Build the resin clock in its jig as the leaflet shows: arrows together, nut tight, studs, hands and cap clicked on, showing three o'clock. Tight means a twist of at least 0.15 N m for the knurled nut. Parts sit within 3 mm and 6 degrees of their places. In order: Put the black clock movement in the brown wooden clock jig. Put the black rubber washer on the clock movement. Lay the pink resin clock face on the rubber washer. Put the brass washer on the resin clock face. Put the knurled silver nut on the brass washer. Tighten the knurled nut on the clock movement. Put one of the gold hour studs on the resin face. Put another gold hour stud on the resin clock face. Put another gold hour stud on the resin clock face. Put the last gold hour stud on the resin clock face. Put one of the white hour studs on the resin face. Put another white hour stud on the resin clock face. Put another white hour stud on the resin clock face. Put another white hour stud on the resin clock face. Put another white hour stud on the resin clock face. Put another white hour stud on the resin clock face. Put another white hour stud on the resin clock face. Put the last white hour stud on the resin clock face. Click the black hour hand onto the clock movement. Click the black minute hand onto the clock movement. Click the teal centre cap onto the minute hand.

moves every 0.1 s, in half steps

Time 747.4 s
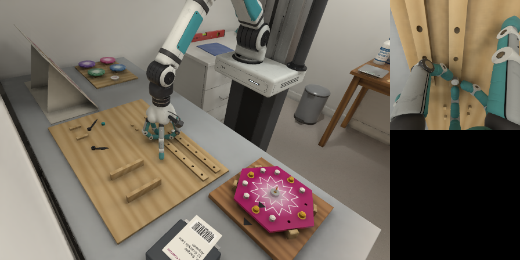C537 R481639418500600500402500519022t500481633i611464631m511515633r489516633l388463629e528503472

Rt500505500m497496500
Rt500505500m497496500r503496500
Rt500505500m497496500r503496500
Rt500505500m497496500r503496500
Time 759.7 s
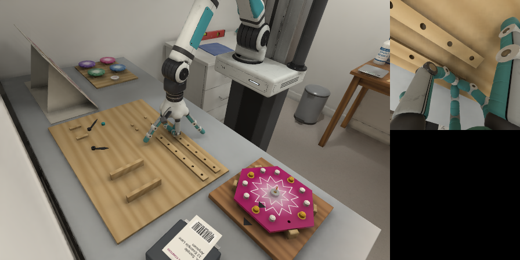C537 R491639427500600500466500594010t500488632i609465632m508510633r492511632l393465635e533497476

Rt500512490i494502505m493490491l504501503
Ri494502505l503501502
Ri494502504
Ri494502504
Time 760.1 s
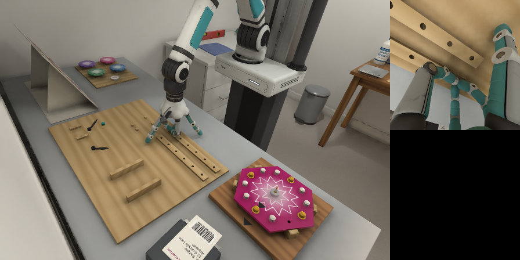C537 R491639427500600500466500594009t500488632i602467638m508510633r492511632l402468641e533497476

Ri494502504l498499499
R500492502i493502504
R500480502i493502504
R502462500i494502503l499500499
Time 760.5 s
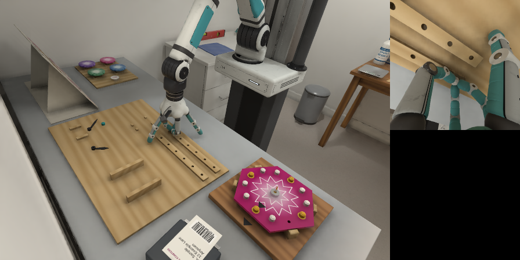C537 R491637427500600500466500594009t500488632i594469643m508510633r492511632l401468640e534496477

R508446494i495502503
R523444477l501501501
R542458456l503501502
R558474437
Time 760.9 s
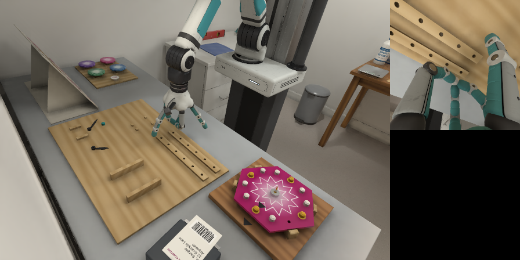C537 R496627422500600500466500594009t500488632i590471645m508510633r492511632l401468641e540493480

R568486424m492490491l501500500
R571492418
R573494418l501500500
R573492418t500511491m493491492r506492493l504501502
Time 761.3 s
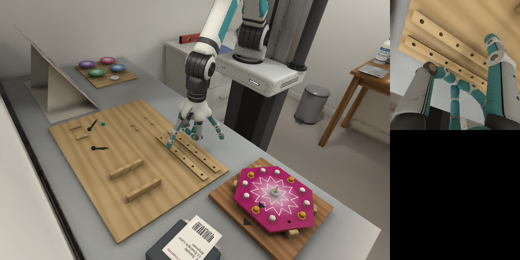C537 R511625404500600500466500594009t500488632i589471645m508510633r492511632l403469642e546495472

R573492418500502498500m493491491r506491492
R573492420t500508493i499500500m494493493r505494494l505502502
R573494420
R573492418498500500500m494493494l503501502
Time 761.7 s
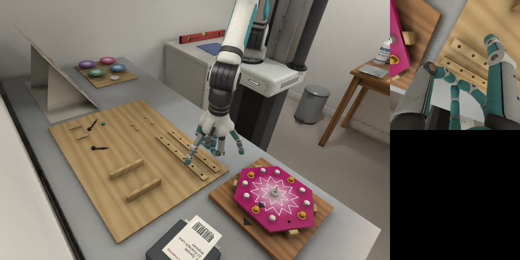C537 R526624386500600501467499594010t500488632i588471646m508510632r492511632l409471644e551499463

R573492418l502501501
R573492420
R573494420
R573492418
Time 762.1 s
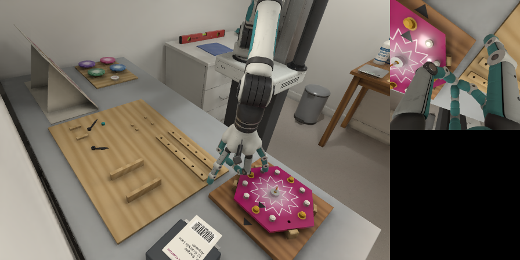C537 R542623368500600501467499594010t500488632i588471646m508510633r492511632l411471645e558507454

R571492418
R571492418
R573492418498502500500t500509493i501500500m494493493r505493494
R572492422m494492493
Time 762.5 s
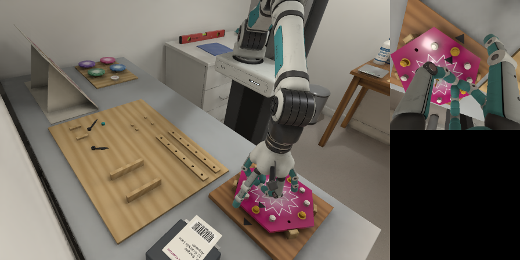C537 R557622350500600501467499595010t500488632i589471645m508510633r492511632l411471645e564519444

R568494426t500511491m493491492r506492493
R558500435t500512490m492490491r507491492
R545516449
R530528468
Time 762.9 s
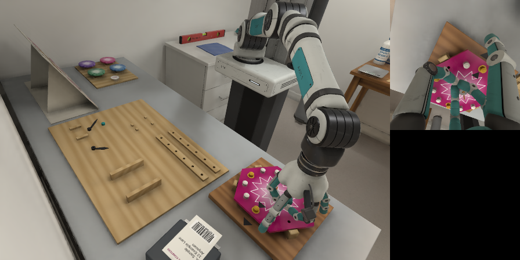C537 R570623335499600500468499595009t500488632i589471645m508510633r492511632l411471645e570537435

R515530485
R506524498
R500512502
hold
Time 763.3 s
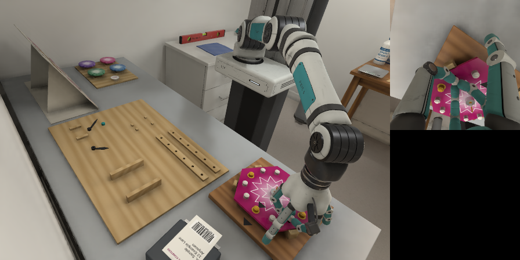C537 R572628333500600500468500595009t500488632i589471645m508510633r492511632l411471645e571543433

hold
hold
R502502506
R502506506
R502508506
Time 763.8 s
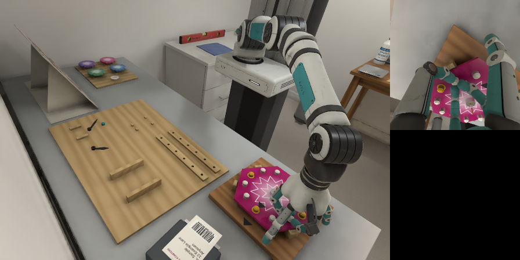C537 R572629333500600500468500595009t500488632i589471645m508510633r492511632l411471645e571543433

R500506504
hold
R500500502
hold
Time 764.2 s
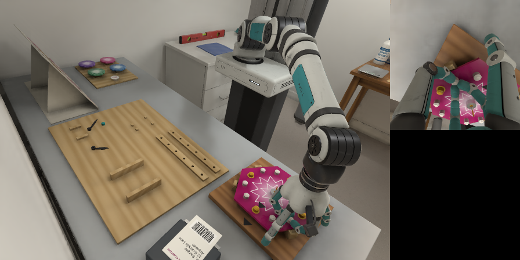C537 R572631333500600500468500595009t500488632i589471645m508510633r492511632l411471645e571543433

hold
R500500504t500513489m491489490r507490491
R500506504t500514488m491489489r508489490
R500510504
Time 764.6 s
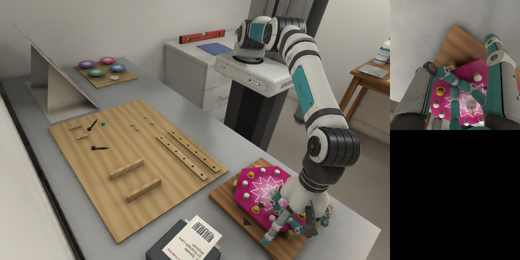C537 R572631333500600500468500595009t500488632i589471645m508511633r492511632l411471645e571543433

R500516504m491488488
hold
hold
R500506504
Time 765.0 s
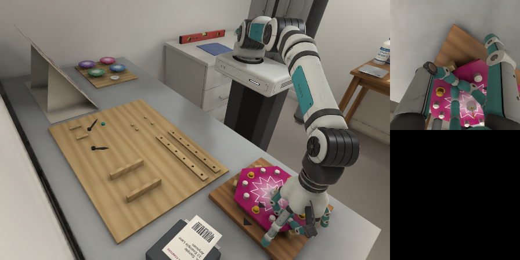C537 R572631333500600499468501595010t500488632i589471645m508511632r492511632l411471645e571544432

R500498504
R500492504
R500488504
Rt500511491i499500500m492491491r506491492l501500500
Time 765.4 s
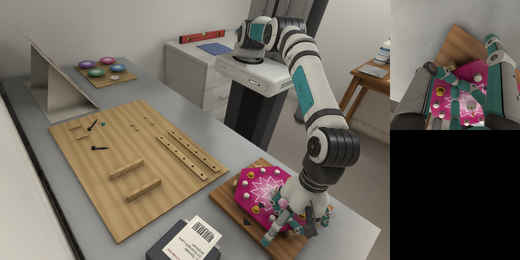C537 R572631333500600500468500595010t500488632i589471645m508511632r492511632l411471645e571543433

Rt500510492
Rt500512490m492490490r507490491l500499500
Rt500513489m491489489r508489490
R500494504t500511491m493491491r506491492l499500500
R500488504t500504497m497497497r502497497l500501500
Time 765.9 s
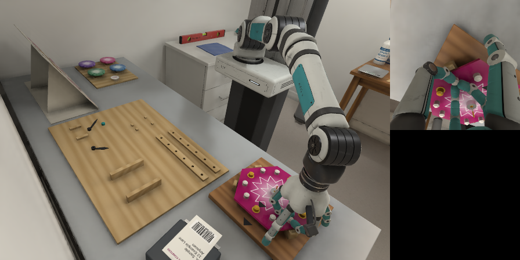C537 R572630333500600500468500595010t500488632i588471646m508511632r492511632l411471645e571543433

R500478504t500499500m500501500r499500500l501501500
R500466502r500501500
R500458502t500498500i502500499m501501500r499501500l499499499
R500466504t500495500i512496494m503503500r497504500l489496494
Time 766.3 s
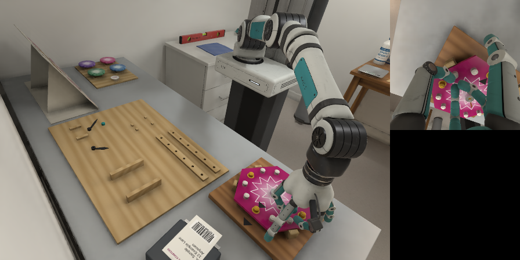C537 R572624333500600500468500595011t500487632i589471645m508512633r492512632l412472645e571540433

R500474504t500493500i516495491m504505500r496505500l482494490
Ri518494488m503504500
Ri513496490l489497492
Ri508497493l491497493
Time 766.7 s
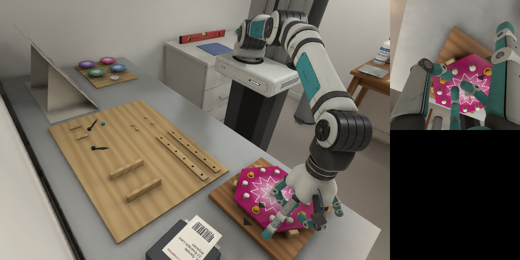C537 R572621333500600500468500595023t500480632i608465634m511516632r488516632l395466635e571539434

Ri505498496l493498494
R500494504t500500501
R500484504
R500468504i501500499l498499498
